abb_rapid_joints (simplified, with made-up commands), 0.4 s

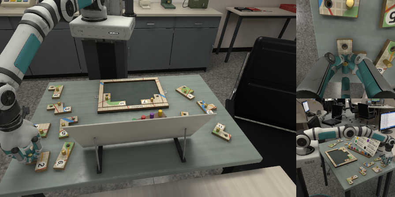R joints 3 80 34 0 66 -55, 799 -34 28, -1 0 -100, 61 79 0, 7, tips 0 -11 146, 9 -4 146, 6 9 146, -7 10 146, -12 -4 146. Torso joints 725. Base. Camera 1134 364 568, -79 -2 -62, -6 100 4
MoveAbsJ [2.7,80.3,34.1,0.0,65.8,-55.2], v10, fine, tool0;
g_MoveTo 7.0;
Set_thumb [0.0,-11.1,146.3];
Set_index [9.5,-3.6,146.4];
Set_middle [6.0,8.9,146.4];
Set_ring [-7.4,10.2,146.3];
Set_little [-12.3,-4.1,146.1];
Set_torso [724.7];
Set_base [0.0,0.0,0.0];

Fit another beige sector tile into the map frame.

MoveAbsJ [2.4,73.7,41.4,0.2,64.9,-53.5], v100, fine, tool0;
g_MoveTo 0.0;
Set_thumb [0.0,3.7,137.2];
Set_index [-10.4,3.5,132.5];
Set_middle [-5.9,-8.9,132.6];
Set_ring [4.8,-7.1,132.4];
Set_little [7.5,2.7,132.7];
Set_base [-0.1,-0.2,0.0];
